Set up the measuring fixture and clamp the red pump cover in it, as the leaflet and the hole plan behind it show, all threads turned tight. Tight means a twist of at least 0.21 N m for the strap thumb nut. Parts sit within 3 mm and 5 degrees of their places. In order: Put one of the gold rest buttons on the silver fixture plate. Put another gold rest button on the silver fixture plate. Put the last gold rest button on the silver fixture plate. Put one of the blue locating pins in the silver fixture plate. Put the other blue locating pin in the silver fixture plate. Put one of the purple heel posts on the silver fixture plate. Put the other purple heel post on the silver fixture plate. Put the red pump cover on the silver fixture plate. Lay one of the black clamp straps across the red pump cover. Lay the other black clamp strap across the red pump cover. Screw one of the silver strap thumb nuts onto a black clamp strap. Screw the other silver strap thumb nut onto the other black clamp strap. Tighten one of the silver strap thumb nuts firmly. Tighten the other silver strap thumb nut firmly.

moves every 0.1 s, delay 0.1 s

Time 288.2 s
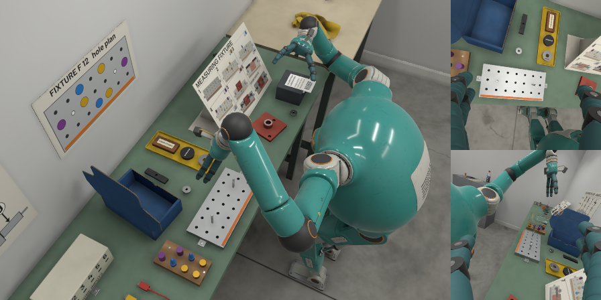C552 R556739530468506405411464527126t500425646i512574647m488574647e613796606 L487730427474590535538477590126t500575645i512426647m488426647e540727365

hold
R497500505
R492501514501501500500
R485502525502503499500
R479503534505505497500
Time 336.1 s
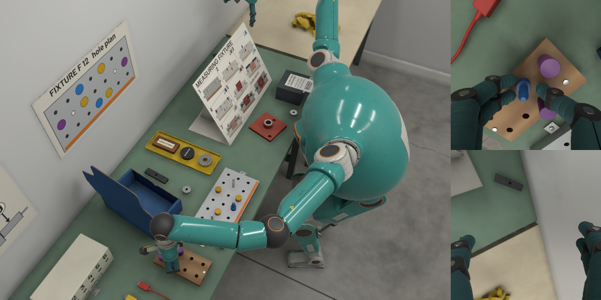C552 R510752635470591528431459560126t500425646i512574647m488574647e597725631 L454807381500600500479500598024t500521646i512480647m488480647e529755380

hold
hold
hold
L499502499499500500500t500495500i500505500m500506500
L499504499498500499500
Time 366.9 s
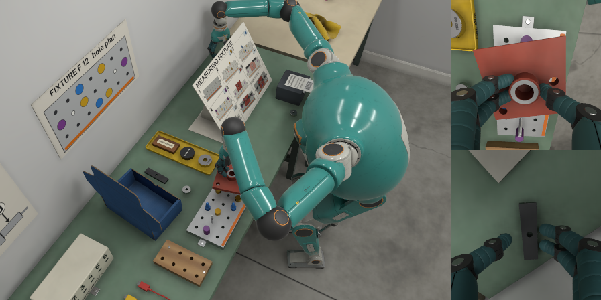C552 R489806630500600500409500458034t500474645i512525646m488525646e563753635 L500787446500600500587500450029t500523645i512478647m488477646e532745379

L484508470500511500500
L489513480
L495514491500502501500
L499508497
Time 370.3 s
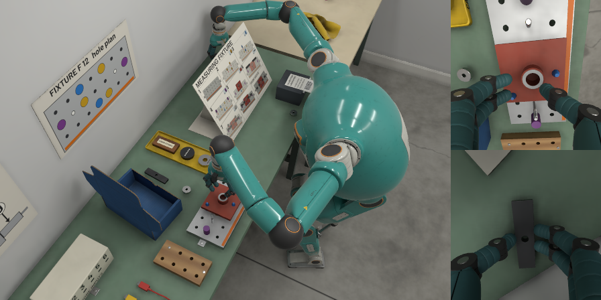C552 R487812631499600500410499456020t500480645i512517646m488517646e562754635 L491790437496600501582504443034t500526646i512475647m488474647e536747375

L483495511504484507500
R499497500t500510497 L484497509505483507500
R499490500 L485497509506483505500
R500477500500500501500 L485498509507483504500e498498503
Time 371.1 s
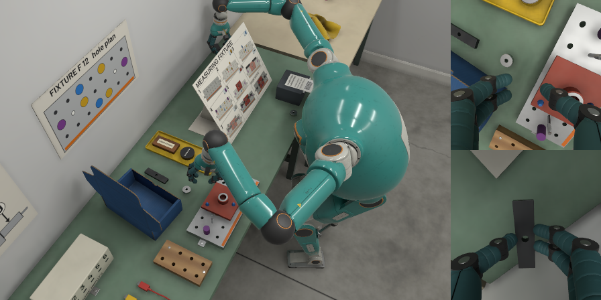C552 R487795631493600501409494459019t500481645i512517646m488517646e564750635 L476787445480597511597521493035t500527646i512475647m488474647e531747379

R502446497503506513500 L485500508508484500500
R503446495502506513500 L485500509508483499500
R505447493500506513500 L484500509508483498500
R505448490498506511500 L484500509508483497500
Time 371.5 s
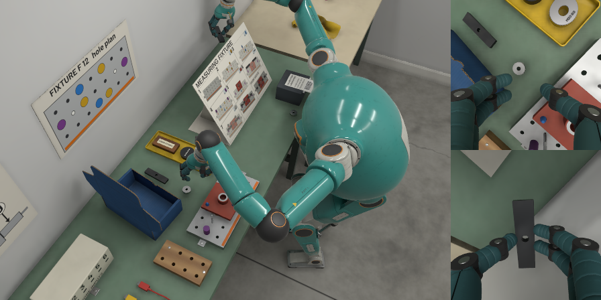C552 R488769629472596506409476467019t500481645i512517646m488517646e573740636 L468787450477596518596518523035t500527646i512475647m488474647e527750382

R506448486497506509500 L485500509508483497500
R509452480495506507500 L485500509507483497500
R512456473494506506500 L484500509507483497500
R514464465492506504500e496493497 L484500509507483498500
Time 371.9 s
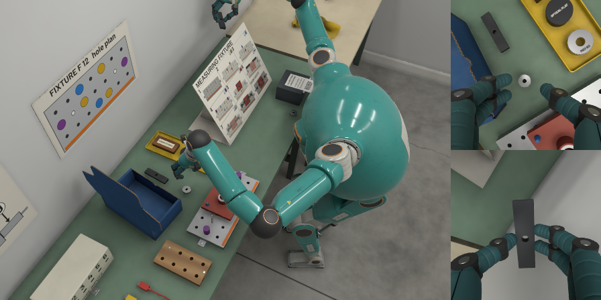C552 R491750622463593503410464477019t500481645i512517646m488517646e573738635 L462787454477595522588510546035t500527646i512475647m488474647e524751385

R514473458491506503500 L484501509506483498500
R514481454490506503500 L485501509506483498500
R513488451489505502500 L485501509506482498500e492498510
R512494449489505502500e492499498 L484501510505482498500
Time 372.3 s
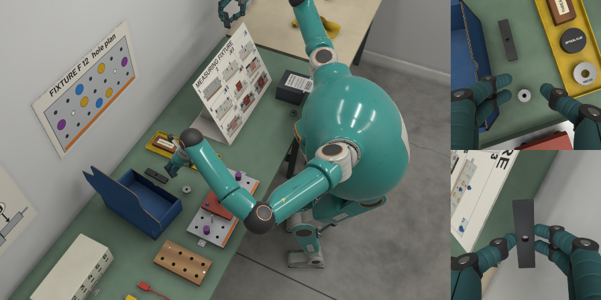C552 R498739600458590493410457492019t500481645i512517646m488517646e571735634 L455787458474593525571501570035t500527646i512475647m488474647e519753390

R511498448489506502500e488501497 L484501510505482499500
R510504448490507501500e486501496 L485504509504482498500
R509504448490507501500 L484501509504482499500
R510507448490507499500 L484503510503482499500
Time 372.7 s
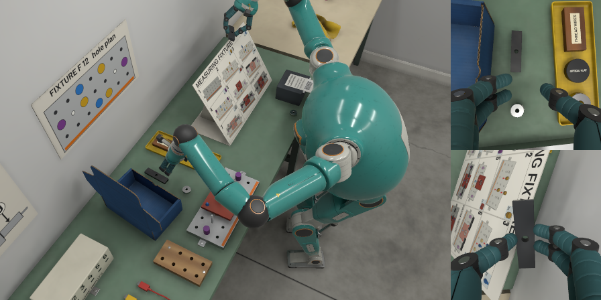C552 R502739580455588485411455505019t500481645i512517646m488517646e567735633 L448788462471593524552495585035t500527646i512475647m488474647e516753394

R510508449490507498500 L485504510503482499500
R510509449492507497500 L485504510502481500500
R512509449493506497500 L485504510502481500500
R513510449495505496500 L485506510502482501500
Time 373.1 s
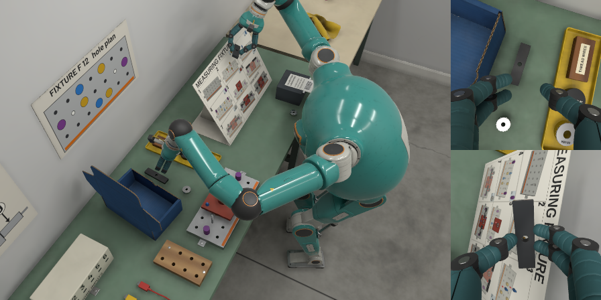C552 R507743554456587479411460521019t500481645i512517646m488517646e551734626 L441790467465592518523490597035t500527646i512475647m488474647e510754402

R513510449497504495500 L485507509501482502500
R513511449499502494500 L485508509501481503500
R514511450499501494500 L486510509501481503500e493501516
R515511453500500496500 L486516510501483503500
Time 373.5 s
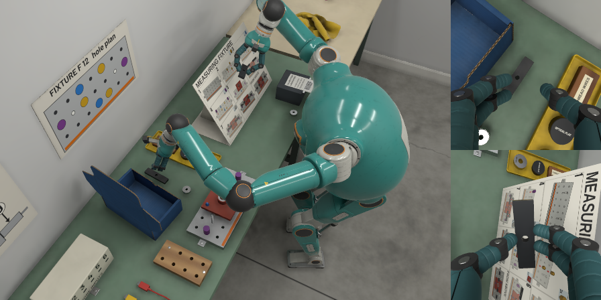C552 R513748535462590478409467525019t500481645i512517646m488517646e538731615 L435793470460591510499489599035t500527646i512475647m488474647e507755408

R514510457500500497500 L486521509501485503500
R511508465 L491524506500490502500
R508506475 L496521503500496502500
R505503488 L499512501500499501500
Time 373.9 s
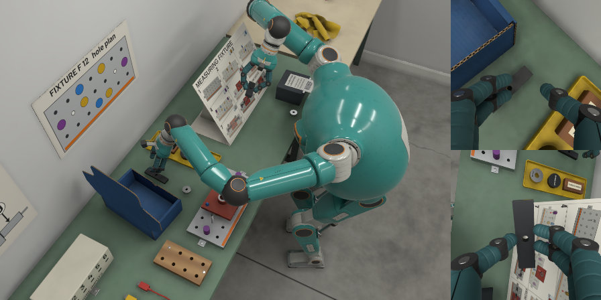C552 R518752518465591479408471525019t500481645i512517646m488517646e527727599 L430802473455589503481488597035t500527646i512475647m488474647e504758415

R502500497
hold
hold
R500500500 L497506500
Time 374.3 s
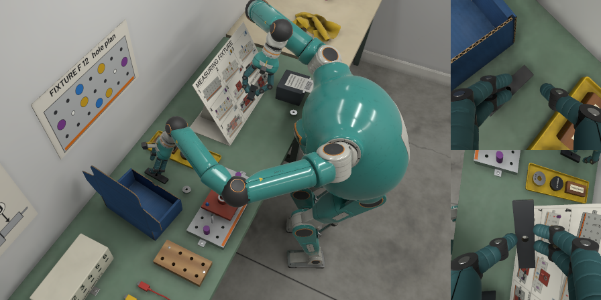C552 R519752516465591479408471526019t500481645i512517646m488517646e525726596 L430804473455589503481487597035t500527646i512475647m488474647e504760415

L495511500
L496512500
L498509500
L500507501
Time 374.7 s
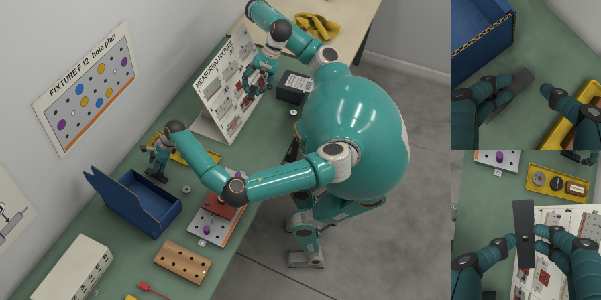C552 R519752516465591479408471526019t500481645i512517646m488517646e525726596 L428808473455589503481487597035t500527646i512475647m488474647e504762416

L501504501
L502502504
L504501507
L505501509
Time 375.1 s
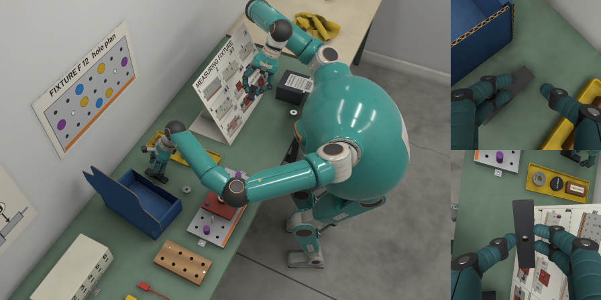C552 R519752516465591479408471525019t500481645i512517646m488517646e525726596 L429809474455589502480487597036t500527646i512475647m488474647e504763416

L505501509m500501500
L505501509
L505500508e499497503
L503497505m500502500e499495502
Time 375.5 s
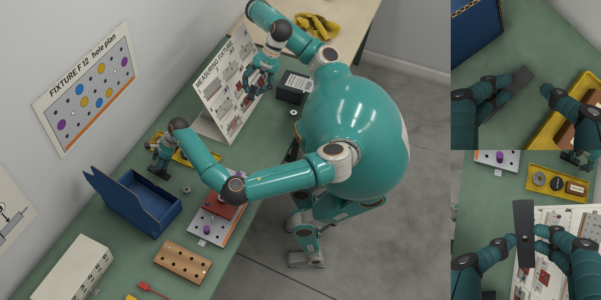C552 R519752516465591479408471525019t500481645i512517646m488517646e525726597 L431809478455589502481487597036t500527646i512475647m488474646e504763418

L501493502500501500500
L500493499500503498500
L501495497500506496500m500501500
L501498496499510494500m500499500
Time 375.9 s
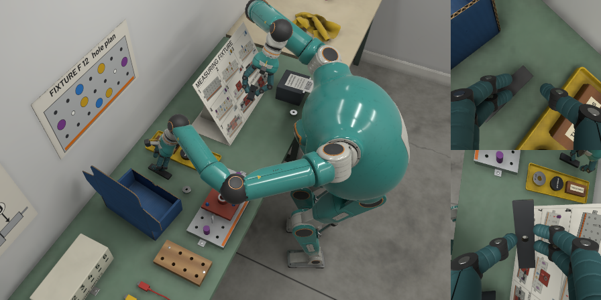C552 R519752516465591479408471526019t500481645i512517646m488517646e525726597 L432807479457590504484488598035t500527646i512475647m488475647e503761418

L501499496499513492500
L501500497498514491500
L501501497498515492500
L501501497497515492500
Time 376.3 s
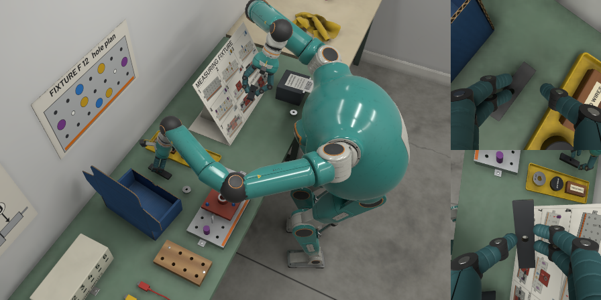C552 R519752516465591479408471526019t500481645i512517646m488517646e525726596 L432807477471595509505492600035t500527646i512475647m488474647e503761419

L501500497497515491500
L501500497496515491500
Ri500492497 L501501497496515492500
L501501497495515493500
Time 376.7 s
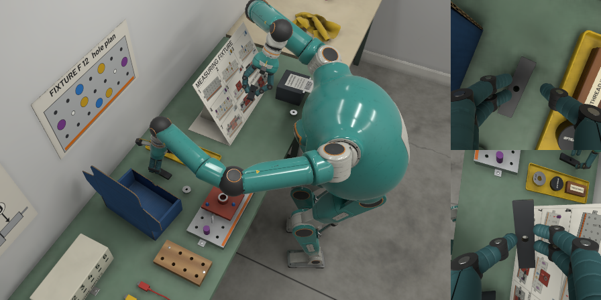C552 R519752516465591479408471526019t500481645i512517646m488517646e525726596 L433807476483598509523495597035t500527646i512475647m488474647e502760424

L501501497495515493500
L501501497495515493500
L501501497495514494500
L502502497495511495500
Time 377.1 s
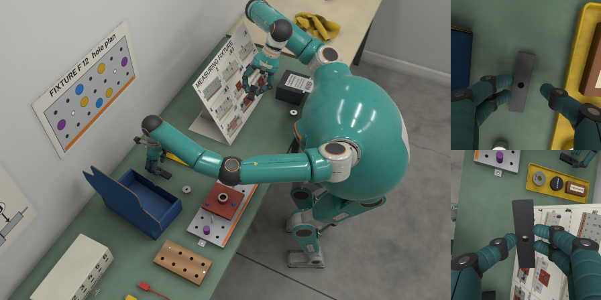C552 R519752516465591479408471525019t500481645i512517646m488517646e525726596 L434808474497600504547498588035t500527646i512475647m488474647e500758434

L502502497496508497500
L501500498498504499500
L500500499
L500500500500500500500
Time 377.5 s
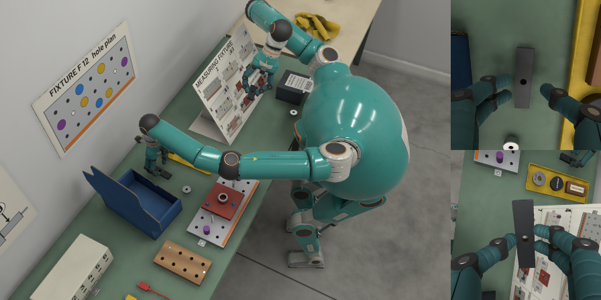C552 R519752516465591479408471525019t500481645i512517646m488517646e525726596 L434808473500600500553500585035t500527646i512475647m488474647e500757437

hold
L500501500
L499506499500501501500
L498511498499502501500
L498513498
L499512500
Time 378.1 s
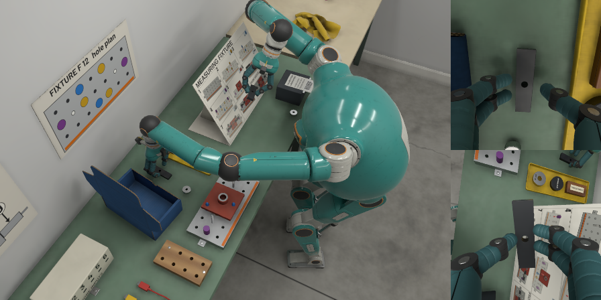C552 R519752516465591479408471525019t500481645i512517646m488517646e525726596 L434811473499600499555501584035t500527646i512475647m488474647e500759437

L500507500
hold
hold
L500503499t500496500i500504500m500504500
Li500505500m500505500
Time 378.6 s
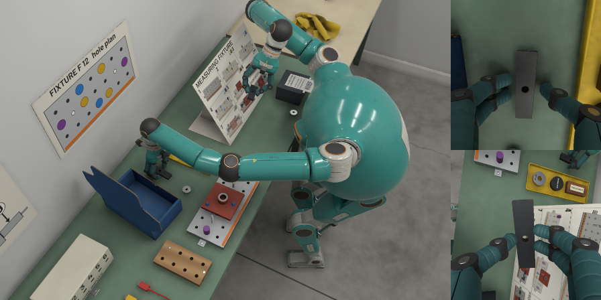C552 R519752516465591479408471526019t500481645i512517646m488517646e525726597 L434813473499600500555501584034t500526645i512475647m488475647e500760437

L499503498i500505500
L499503498t500495500i500505500m500505500
Li500505500m500505500
Lt500496500i500505500m500505500
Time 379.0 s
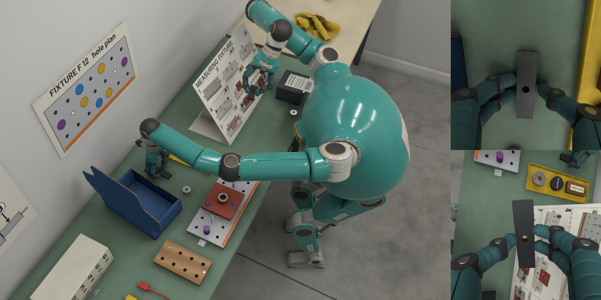C552 R519752516465591479408471526019t500481645i512517646m488517646e525726597 L434813473499600500555501584025t500522645i512481647m488480647e500760437

Lt500496500i500501500m500505500
Lt500499500i500501500m500501500
Lt500495499i500504499m500503499
Lt500492497i500507498m500506498
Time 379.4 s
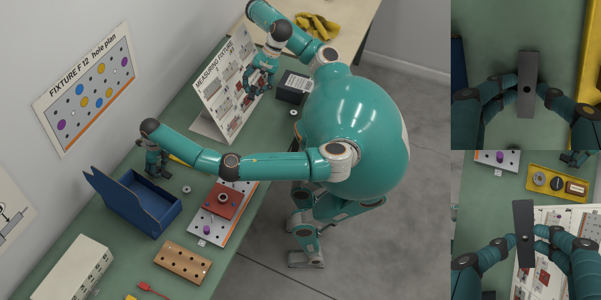C552 R519752516465591479408471526019t500481645i512517646m488517646e525726597 L434813473499600500555501584021t500521646i512483647m488483647e500760437

Lt500489496i500509497m500508497
L500502499
L500496499t500489496m500508497
L500489499500500501500
L502476500501501503500e501485488
L506467499501501505500
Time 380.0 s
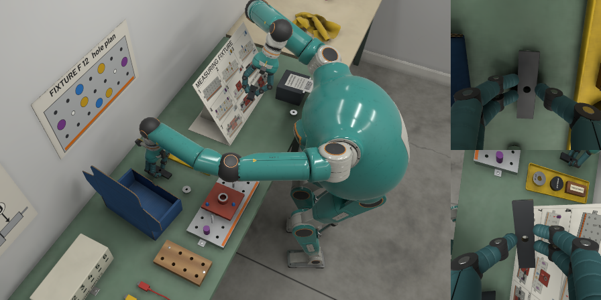C552 R519752516465591479408471525019t500481645i512517646m488517646e525726596 L434811473498600500555501584019t500520645i512483647m488483646e500759436

L513463497502500508500
L520465496503500511500
L528470494503500513500
R500499500501500500500 L534474493503500513500
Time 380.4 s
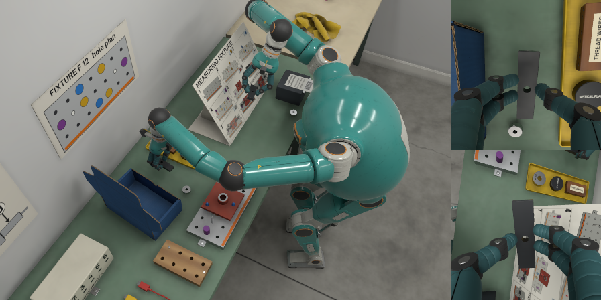C552 R519752516465591478408471525019t500481645i512517646m488517646e525726597 L440795471484599503555507584019t500520645i512483647m488483646e504752416

L539478492503500513500
L543482492504500514500
L540488492503500511500e522494463
Re502498502 L532492494502501506500e517493477
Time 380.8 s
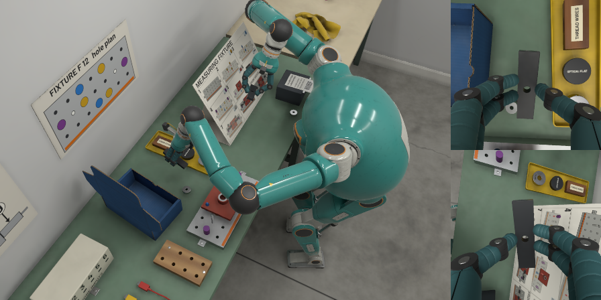C552 R519752516465591479408471525019t500481645i512517646m488517646e525726596 L457786468463593508552514584019t500520645i512483647m488483646e514749397

R500500500 L519496497
L508498499500500500500
hold
hold
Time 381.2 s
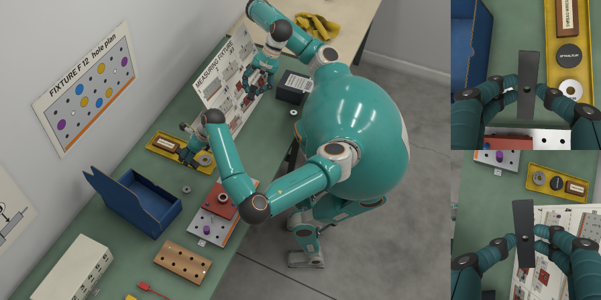C552 R519752516465591479408470525019t500481645i512517646m488517646e526725596 L464785466460591509552515584019t500520645i512483647m488483646e516748394

hold
B500501499
B499504497
B498508495
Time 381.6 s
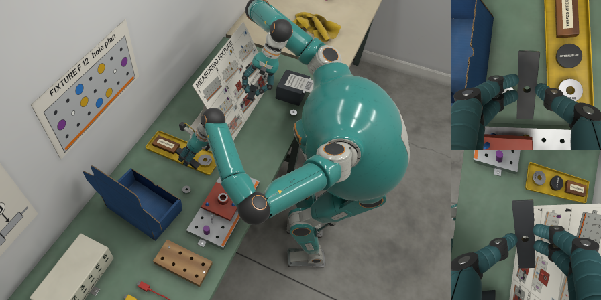C552 R519752516465591479408471526019t500481645i512517646m488517646e526725596 L463784466460591509552515584019t500520645i512483647m488483646e516748394

B497512492
B497516490
B496519487
B495522485
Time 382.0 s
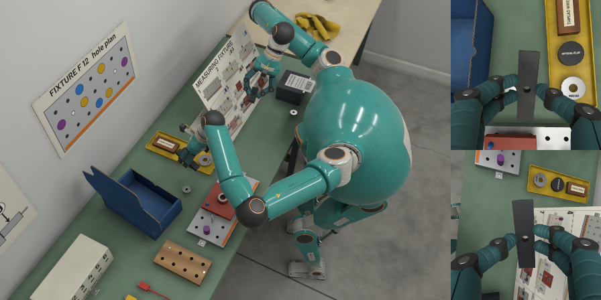C552 R521752512464591480409470528019t500481645i512517646m488517646e530725592 L463784464460591510555515583019t500520645i512483647m488483646e514748390

B495525483
B495528481
B494531480
B493533478
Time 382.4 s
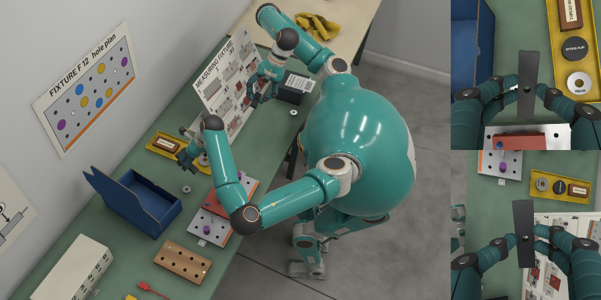C552 R523752504463591482410471533019t500481645i512517646m488517646e537725584 L463784460461591512559515579019t500520645i512483647m488483646e509748383

B493535477
B493536476
B493537475
B493538474
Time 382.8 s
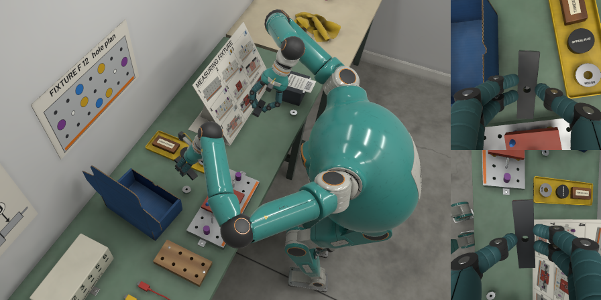C552 R525752494462591485413470540019t500481645i512517646m488517646e545725573 L462784454462591515565515575019t500520645i512483647m488483646e502748375

B492539474
B492539474
B493538475
B493537475
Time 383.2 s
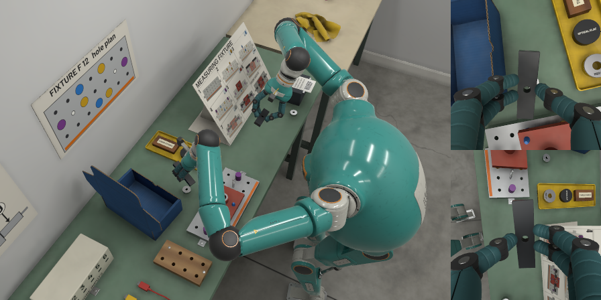C552 R527752485461591488416470546019t500481645i512517646m488517646e551725563 L461784449463591517570515570019t500520645i512483647m488483646e497748368

B493535476
B493534477
B493532479
B494530480
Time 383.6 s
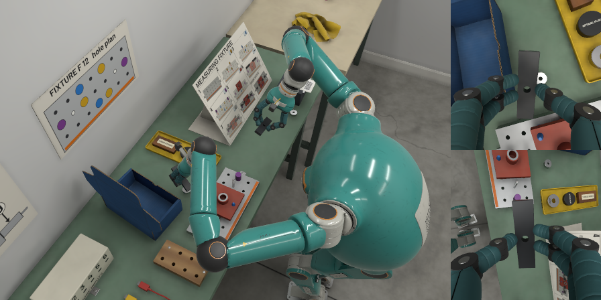C552 R528752474460591491420470552019t500481645i512517646m488517646e559725548 L460784444465591520575515564019t500520645i512483647m488483646e487748359

B495527482
B495524484
B496521486
B496518488
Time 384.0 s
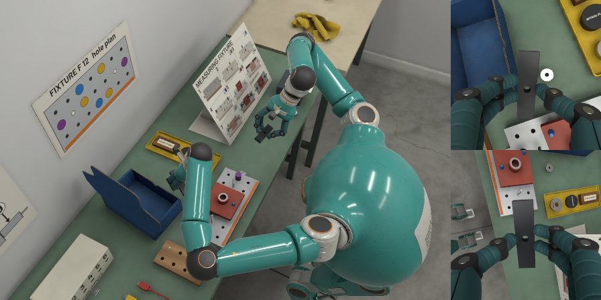C552 R528752467460591493423470556019t500481645i512517646m488517646e562725542 L458785441466591522578515561019t500520645i512483647m488483646e483748355

B497514490
B498510493
B499507495
hold
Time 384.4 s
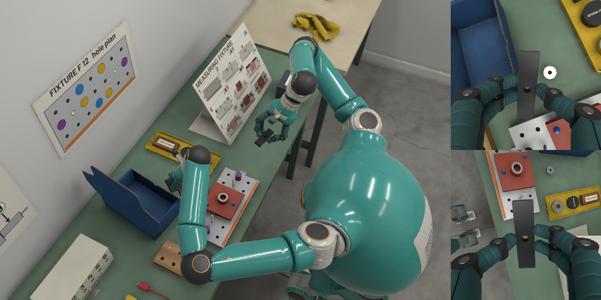C552 R528752464460591494424470558019t500481645i512517646m488517646e564725536 L458784439466591523580515559019t500520645i512483647m488483646e479748352

hold
hold
R495507498500500499500
R487515495500499497500
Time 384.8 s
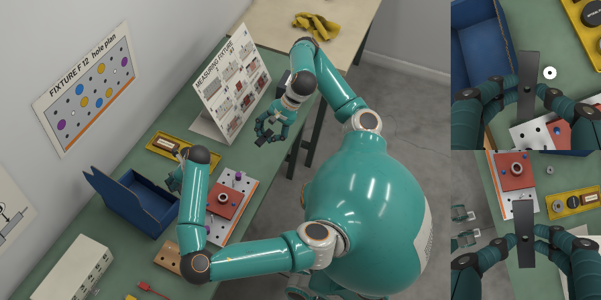C552 R528753464460591494424470558019t500481645i512517646m488517646e564725536 L458784439466591523580515558019t500520645i512483647m488483646e479748352

R480524492501497493500
R475530490502495489500
R471535489502495487500
R469537489503495486500
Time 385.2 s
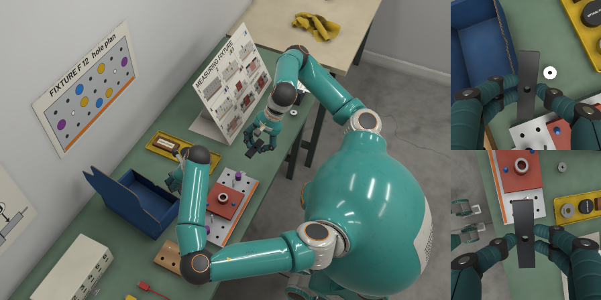C552 R517766459475597494417481553019t500481645i512517646m488517646e553734530 L458784439466591523580515558019t500520645i512483647m488483646e479748352

R470538489504495486500
R472538489504496487500
R476536490503497489500
R480533492502497491500
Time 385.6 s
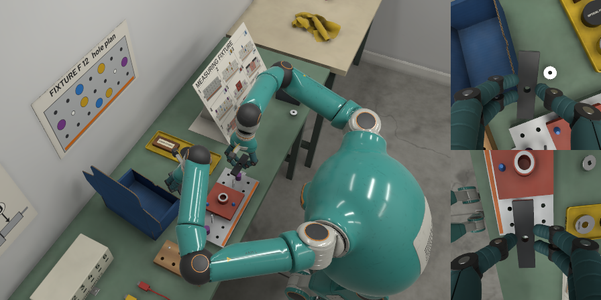C552 R505783455495600499412496547019t500481645i512517646m488517646e542743519 L457785439466591523580515558019t500520645i512483647m488483646e479748352

R488526495502498495500
R495519498
R498509499
R500502500
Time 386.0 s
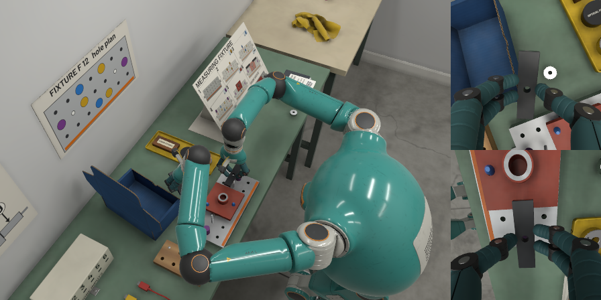C552 R501792454500600501411500545019t500481645i512517646m488517646e539748516 L458784439466591523580515558019t500520645i512483647m488483646e479748352

hold
hold
R501501497499500499500
R501503494
R501504496
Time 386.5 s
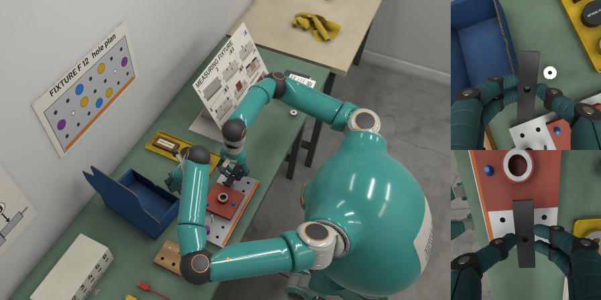C552 R502793453501600500411500545019t500481645i512517646m488517646e539748516 L458784439466591523580515558019t500520645i512483647m488483646e479748352

R500504499
R500504500
R500505500
R501506500
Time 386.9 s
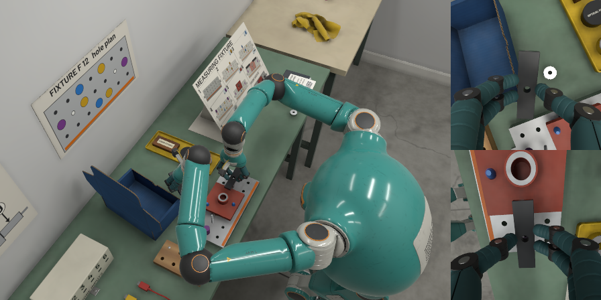C552 R502794452501600500411501545019t500481645i512517646m488517646e538749515 L458784439466591523580515558019t500520645i512483647m488483646e479748352

R501508500
R500508500
R500508500
R500507500
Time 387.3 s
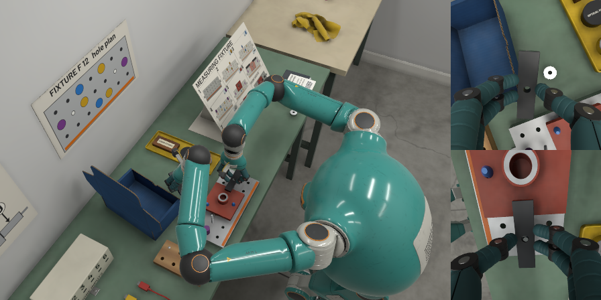C552 R502798452501600500411501545019t500481645i512517646m488517646e538752516 L458784439466591523580515558019t500520645i512483647m488483646e479748352

R500505500
R500502499
hold
R500500500
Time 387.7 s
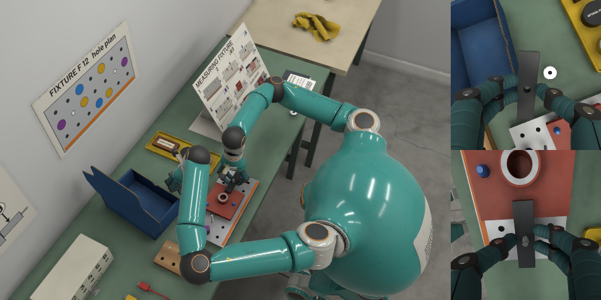C552 R502800452501600500411501545019t500481645i512517646m488517646e538753516 L458784439466591523580515558019t500520645i512483647m488483646e479748352

Lt500490497i500509497
Rt500507497i500495498m500494498 L501500499
Rt500502499i500498499m500498499 L506500495499503499500
R501499500t500499500i500501500m500501500 L512499491499507498500
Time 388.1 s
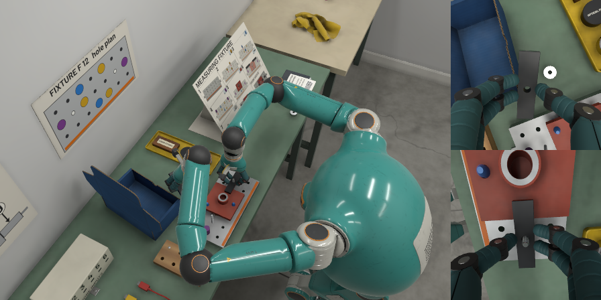C552 R502800452501600500411501545020t500480645i512517646m488517646e538753516 L459785438467592523581515557019t500520645i512484647m488484646e479748351

R501498500t500498500i500502500m500502500 L513499489498511497500
R500497500t500497500i500503500m500503500 L513500488496514496500
R500493500t500496500i500504500m500504500 L513500489495516495500
R501488501t500495500i500506500m500507500 L513500489495517495500
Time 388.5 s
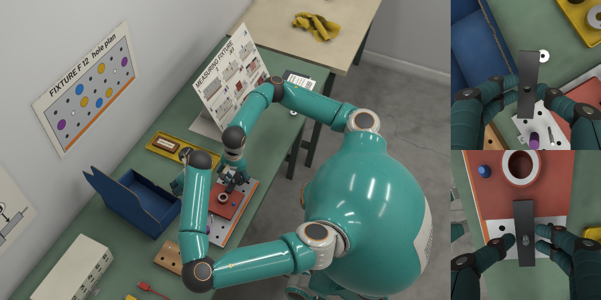C552 R502799452501600500411501545025t500477645i512520646m488520646e538752516 L464785434475594524590513542019t500520645i512484646m488484646e480748347

R503483505i500506500 L513500489495517495500
R508481511500499500500e508485510 L513500489494518496500
R516484523500497500500t500499500e515489521 L513501489494518496500
R523488533500496500500e523492531 L514501489494517497500
